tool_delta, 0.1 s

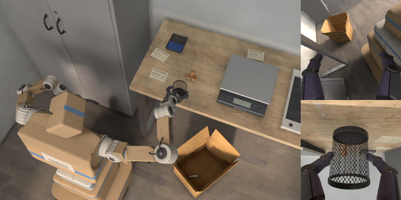R 135 1469 857, 32 58 75, -92 0 39, 72, tips 0 -47 146, 0 42 146. L -434 1715 843, 70 62 -37, -64 30 -70, 126, tips 0 75 146, 0 -74 147. Camera 2439, -2 88 47, 100 2 0

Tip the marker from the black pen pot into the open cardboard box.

R517503513500500500485t500515499i500478496 L500500500500500500500
